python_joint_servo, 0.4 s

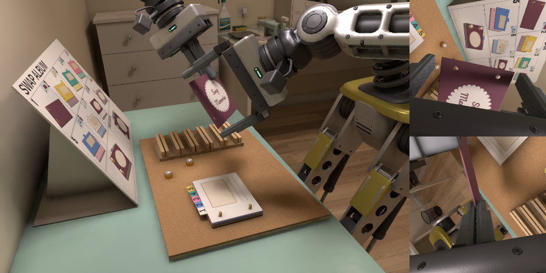R joints 100 -3 -105 42 -37 89 -14, 481 79 222, -41 40 -82, 70 -44 -56, 1. L joints 84 66 -91 123 -131 38 -54, 507 167 200, 70 -44 -56, 41 -39 82, 110. Torso joints 382. Base. Camera 651 676 404, -23 -86 -45, -96 28 -5
right.servo_j([1.742, -0.056, -1.838, 0.725, -0.642, 1.558, -0.243])
right.gripper.move(0.001)
left.servo_j([1.458, 1.159, -1.585, 2.147, -2.280, 0.658, -0.934])
left.gripper.move(0.110)
torso.move(0.382)
base.move(0.000, 0.000, 0.000)

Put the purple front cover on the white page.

right.gripper.move(0.000)
left.servo_j([1.458, 1.161, -1.584, 2.147, -2.278, 0.657, -0.936])
left.gripper.move(0.089)
